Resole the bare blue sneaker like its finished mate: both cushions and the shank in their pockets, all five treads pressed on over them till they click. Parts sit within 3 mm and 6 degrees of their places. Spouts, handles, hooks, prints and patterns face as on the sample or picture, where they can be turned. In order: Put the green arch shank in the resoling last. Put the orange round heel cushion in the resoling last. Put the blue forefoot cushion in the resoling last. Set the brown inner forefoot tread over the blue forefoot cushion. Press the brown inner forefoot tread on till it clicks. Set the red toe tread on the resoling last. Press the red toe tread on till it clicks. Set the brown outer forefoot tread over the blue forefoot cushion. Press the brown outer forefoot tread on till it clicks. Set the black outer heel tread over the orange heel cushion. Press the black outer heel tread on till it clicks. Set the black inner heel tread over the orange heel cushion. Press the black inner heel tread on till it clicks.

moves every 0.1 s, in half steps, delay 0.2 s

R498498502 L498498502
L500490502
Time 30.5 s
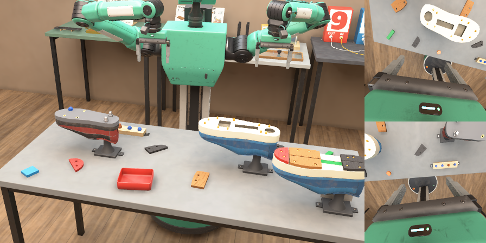C527 R472636645500600500401500512110e392597691 L590630617500600500401500512110e650593687

L504480502
L520490503500502498500
L544514501500504498500
L568546498500510500500
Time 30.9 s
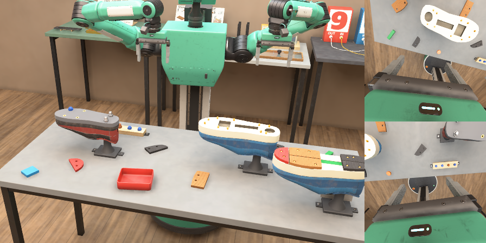C527 R471636645500600501401500512110e392597691 L592628617500600500401500513110e650593687

L584572495500514500460e547556518
L590590495500518500460e549564522
L590596495500522500460e549582516
L588596495500524500460
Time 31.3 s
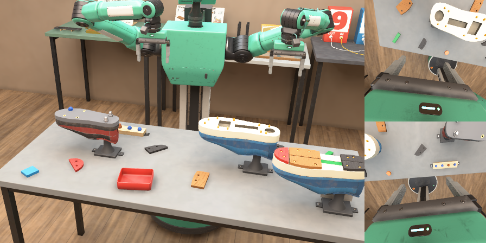C527 R472636645500600501401500512110e392597691 L609643615500600500403500523082e660605692

L584596497500524500500
L582598497500526500500
L582598497500526500500e525566519
L582598495500526498500e521566517
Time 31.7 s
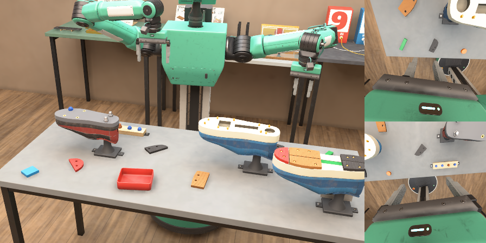C527 R472636645500600501401500512110e392597691 L628664614499600500408499540042e669622697

L580600495500526498500e517558519
L576604497498524500500e513548516
L574604496498522500500e510538512
L568606498500522500500e506532506
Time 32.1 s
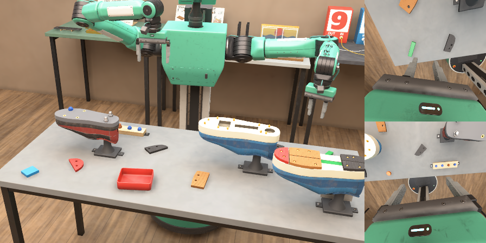C527 R472636645500600501401500512110e392597691 L646687612500600500418500557042e673635701

R498500504 L562612498500518500500e502524500
L548600498498512500500
L528578499498508498500
L512552502
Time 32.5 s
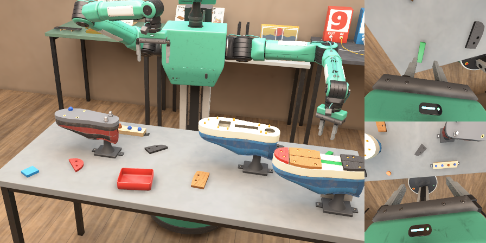C527 R472636645500600501401500512110e392597691 L659711611499600501426499567042e674641702

L502532502
L500516502
L498506502
L498500502
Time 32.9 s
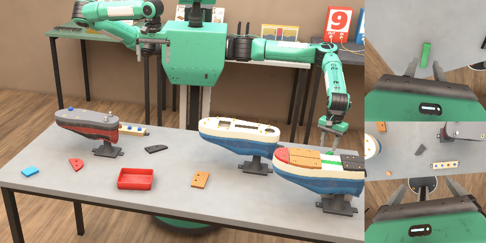C527 R472636645500600501401500512110e392597691 L661720611500600500427500568042e674642701

hold
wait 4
L498494502
L498494504
hold
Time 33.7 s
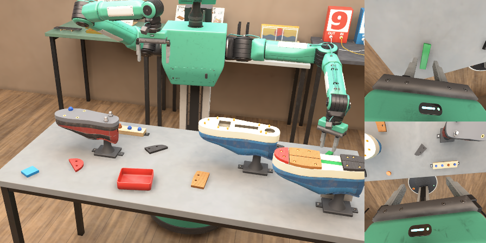C527 R472636645500600501401500512110e392597691 L661720611500600500427500568042e674642701

L498496502
hold
L498498502
L500508504
L504518504
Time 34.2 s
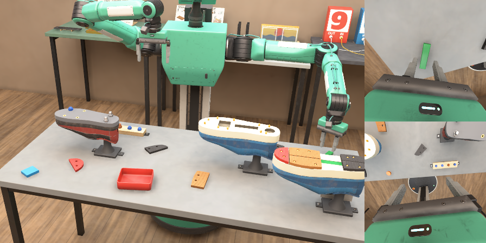C527 R472636645500600501401500512110e392597691 L661720611500600500427500568042e674642701

L504526504
L502530504
L500526504
L498520504
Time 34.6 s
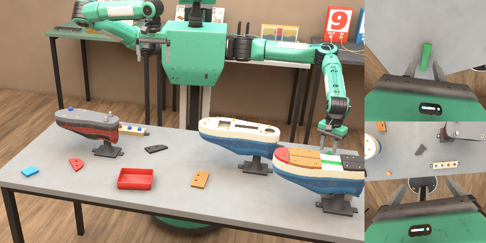C527 R472636645500600501401500512110e392597691 L662725612500600500427500568042e674643700

L498510502
hold
L498498502
L498498502500500500477
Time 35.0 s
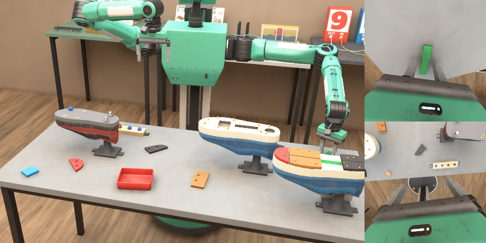C527 R472636645500600501401500512110e392597691 L662729612500600500427500568042e673644700

hold
hold
hold
hold
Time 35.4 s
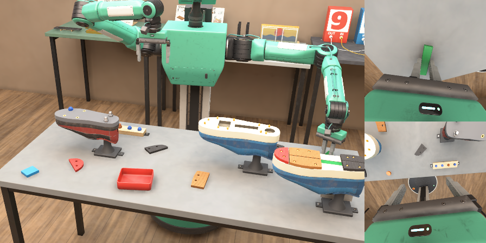C527 R472636645500600501401500512110e392597691 L662729612500600500427500568021e673644699

L500498502500500500497
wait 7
L498486502500500500496
L498470502500502500500
L496448502498504500500
L490428500498508500500
L480402497500516500500
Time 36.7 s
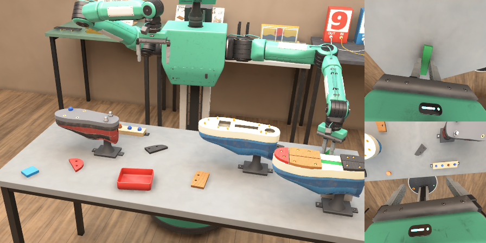C527 R472636645500600501401500512110e392597691 L662725612500600500428500569021e674643701

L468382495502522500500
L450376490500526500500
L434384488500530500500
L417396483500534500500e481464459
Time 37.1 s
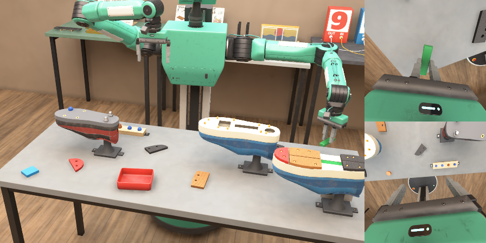C527 R472636645500600501401500512110e392597691 L657703611500600500437500578021e674641702

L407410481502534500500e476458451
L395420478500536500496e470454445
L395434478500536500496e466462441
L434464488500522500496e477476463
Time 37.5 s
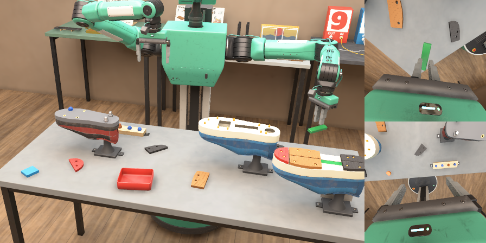C527 R472636645500600501401500512110e392597691 L639682606500600500458500591016e669632693

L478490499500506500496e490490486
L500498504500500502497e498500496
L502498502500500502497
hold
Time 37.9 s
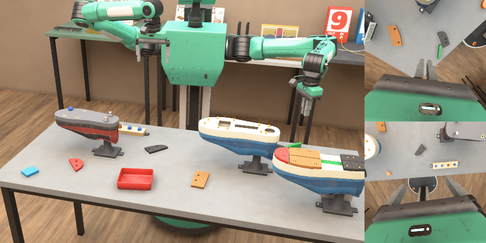C527 R471636645500600501401500512110e392597691 L627676604500600500471500596006e667630689

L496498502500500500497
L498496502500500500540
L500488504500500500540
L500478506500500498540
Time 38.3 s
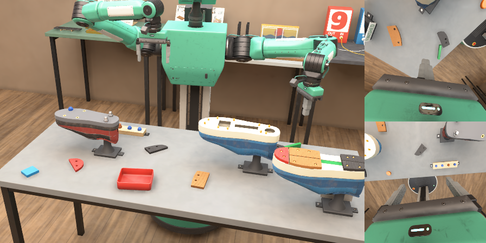C527 R472636645500600501401500512110e392597691 L627676604500600500471500596000e667630688

L497486524498498498523
L494506546
L496540568500494500500
L493574582502492502500
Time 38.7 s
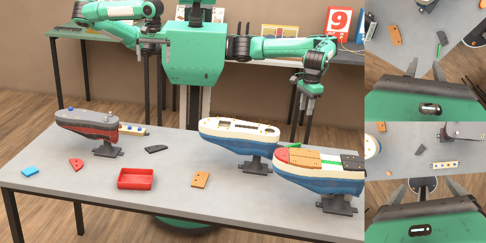C527 R472636645500600501401500512110e392597691 L627674607500600500470501596042e669631692

L493596586500490502500
L491604580500488500500
L492610568500488500500
L494614556502490500500
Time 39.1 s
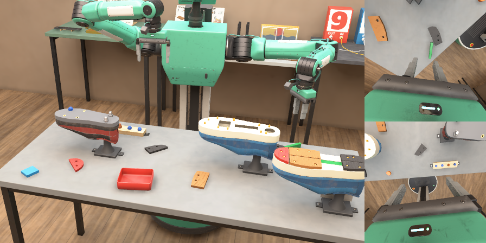C527 R472636645500600501401500512110e392597691 L626691623500600499464501593042e675641705

L497598538
L497574520500498500500
L498548510
L498530506
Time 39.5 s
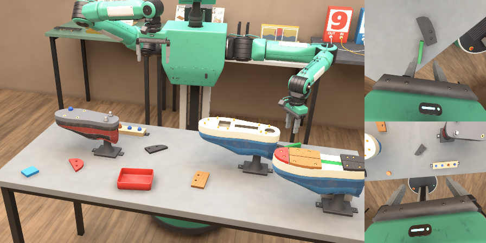C527 R472636645500600501401500512110e392597691 L626713633500600500459500591042e677645710

L498514502
L500506502
hold
hold
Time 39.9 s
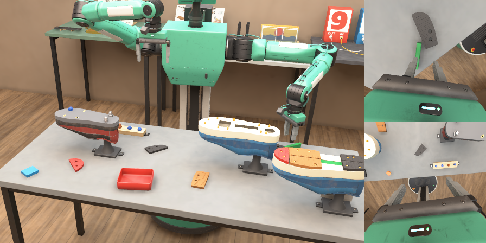C527 R472636645500600501401500512110e392597691 L625720634500600500459500591042e677646710

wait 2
L500506502500496500500
L502516504
L502520504
L500520504
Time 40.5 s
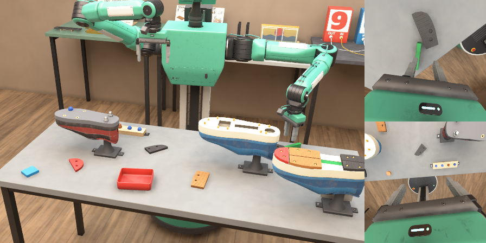C527 R472636645500600501401500512110e392597691 L626721634500600500457500590042e677646710

L498516502e498496494
L498510502e498494494
L500504500e498496494
L502500498e498498494
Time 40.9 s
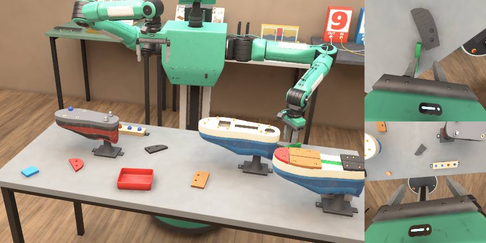C527 R472636645500600501401500512110e392597691 L626725634500600500457500590042e676646709

L502498494e498498494
L502498490e494498490
L504498490e494496488
L504498490e494496488
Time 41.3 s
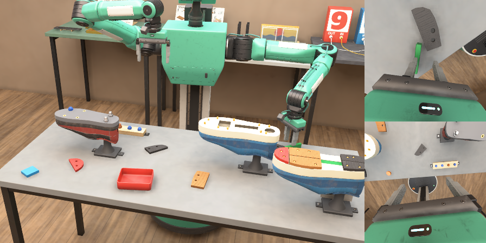C527 R472636645500600501401500512110e392597691 L627726633500600500457500590042e676646708

L504500490e494494488
L506500488
L506498486
L507496484
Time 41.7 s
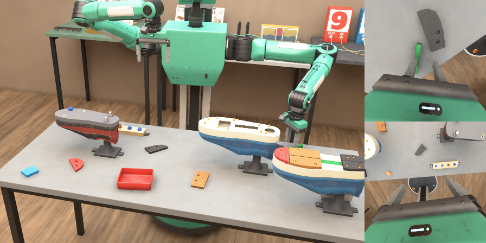C527 R472636645500600501401500512110e392597691 L628726630500600500457500590042e676645706

L509494482
L507490484
L504490488
R498498504 L502492494
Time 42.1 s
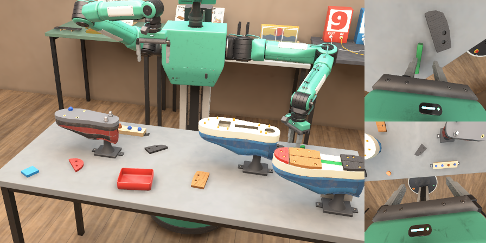C527 R472636645500600501401500512110e392597691 L630726627500600500457500590042e675644704

hold
hold
hold
L504500494
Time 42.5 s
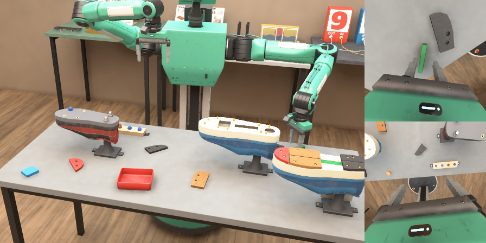C527 R472636645500600501401500512110e392597691 L630725625500600500457500590042e675644703

L506504488498498500500
L504508490
L502510496500500500500
L500506500
hold
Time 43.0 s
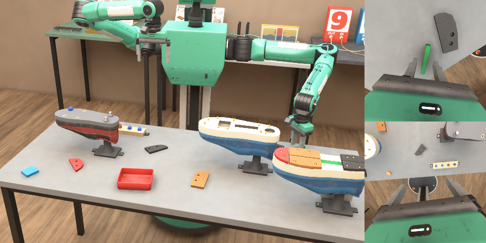C527 R472636645500600501401500512110e392597691 L632726623500600500456500590042e674644702

hold
L500498502500500500469
hold
hold
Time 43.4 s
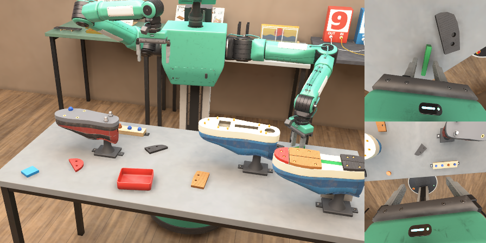C527 R472636645500600501401500512110e392597691 L632727623500600500457500590034e674644701

L498498502
hold
L498498502500500500497
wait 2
L500498500514500506500
L502496498530500513500
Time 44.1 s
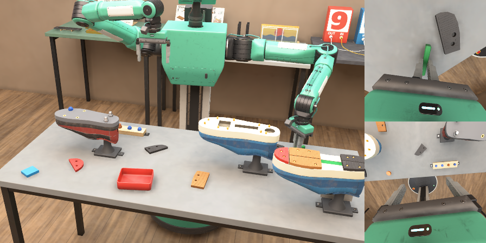C527 R472636645500600501401500512110e392597691 L632727623500600500457500590013e674644701

L502496494535500517500
L500496494535500517500
L500494496535500517500
L502494496535500517500e466494439
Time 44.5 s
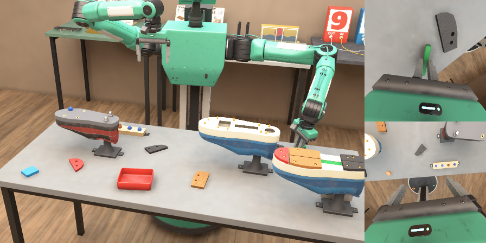C527 R472636645500600501401500512110e392597691 L632727622488596524458473587013e670642691

L502496496533500517500
L502498496534500515500
L500498496536500515500
L500498496534500515507
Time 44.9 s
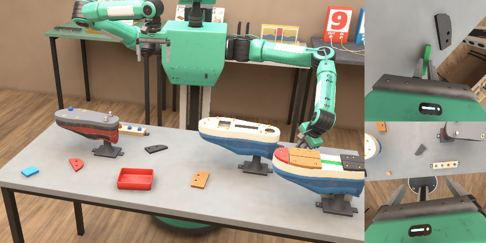C527 R472636645500600501401500512110e392597691 L633727620476585548464447576013e663643679

L500498498520500509500
L500498502506500502500
hold
hold
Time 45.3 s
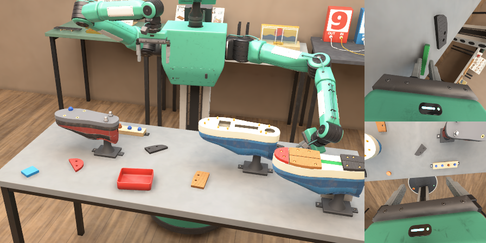C527 R472636645500600501401500512110e392597691 L633727620470574561468432567020e657646671

hold
hold
L500494498496500498500
L502488496492500496500
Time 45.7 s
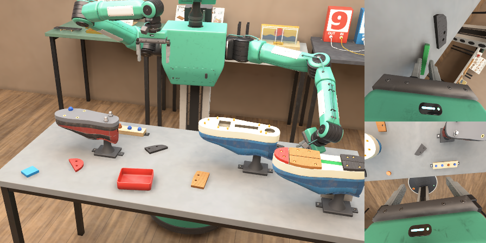C527 R472636645500600501401500512110e392597691 L633727620471574561468433567020e657646671

L504486494482500491500
L502486494472500487522
L500486496466500485500
L500488498465500483500
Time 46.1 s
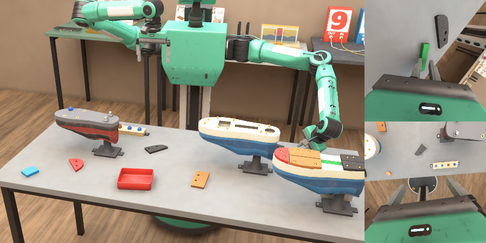C527 R472636645500600501401500512110e392597691 L634725618475582551464443574032e661644676

L498492502465500483500e528484547
L496496504465500483500
L496498506465500483500
L496498508464500485500
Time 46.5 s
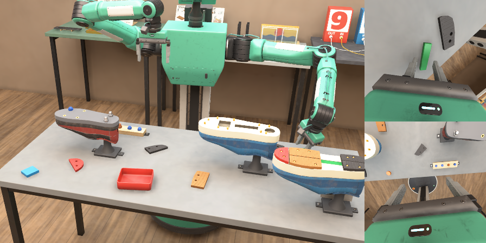C527 R472636645500600501401500512110e392597691 L634724618487595527459470586042e668640687

L498498508466500485500
L498498506470500485500
L498498504482500491500
L498498502494500498500
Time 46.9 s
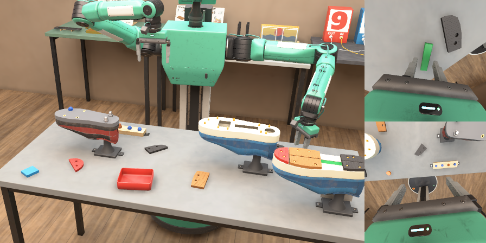C527 R472636645500600501401500512110e392597691 L634724619499600503457497590042e673642698

hold
hold
hold
hold
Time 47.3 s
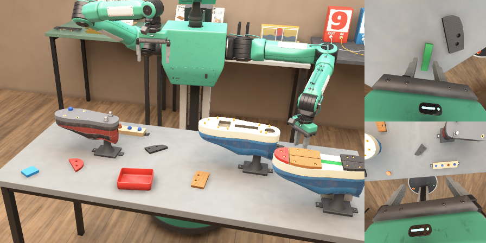C527 R472636645500600501401500512110e392597691 L634724619500600500457500590042e673642699

L496504504
L494510504
L496516504
L498518504
L498514504
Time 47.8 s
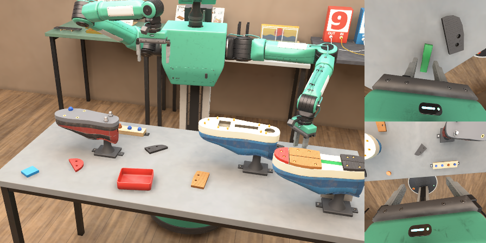C527 R472636645500600501401500512110e392597691 L633726619500600500457500590042e673643699

L498510502
hold
L500500502
L500498502498500500477
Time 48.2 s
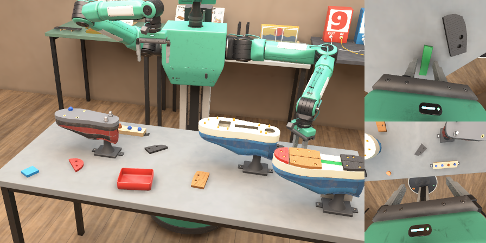C527 R472636645500600501401500512110e392597691 L633729619500600500457500590042e673643698

hold
hold
hold
hold
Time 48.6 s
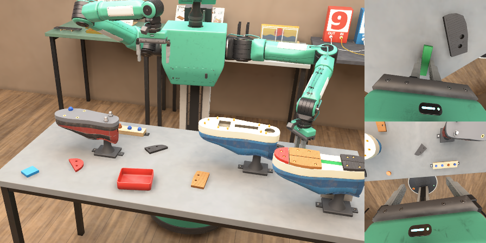C527 R472636645500600501401500512110e392597691 L633729619500600500457500590021e673643698

L498498502500500500497
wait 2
L498486502500500500496
L498470502
L496450500500502498500
L494434500500506498500
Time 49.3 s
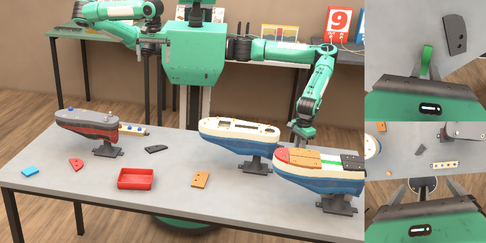C527 R472636645500600501401500512110e392597691 L633726619499600500456500590021e673643699

L486406496500512500500
L478386493500516500500
L468378489500520500500
L456384485500524500500
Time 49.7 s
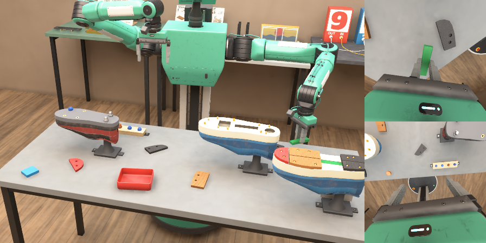C527 R472636645500600501401500512110e392597691 L631708618500600499464501593021e674641701

L441392476502526500500
L429400470502526500500e466454437
L417412465500528500500e458450431
L407424463498528500500e450450426
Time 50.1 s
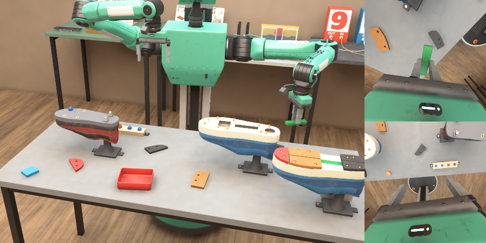C527 R472636645500600501401500512110e392597691 L619685613500600500482500598021e669634692

L399438459498526500500e441454420
L393448456500526500500e433454420
L391460454500526500500e425460419
L389466454498524500500e419466421
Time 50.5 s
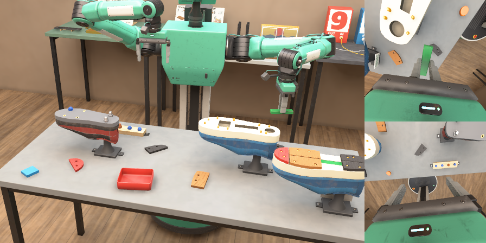C527 R472636645500600501401500512110e392597691 L598671604500600500502500600021e657623676

L387480454498522500500e414472425
L391494454498518500500
L413518465500514500500
L445538478500508500500
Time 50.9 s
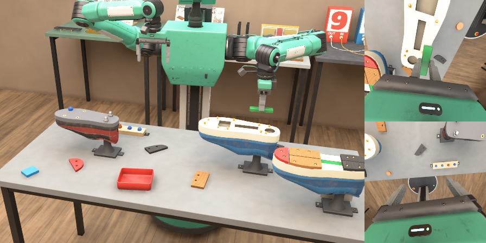C527 R472636645500600501401500512110e392597691 L574667593500600500519500598021e639617660

L474540491
L492532500
L500520502
L500510502
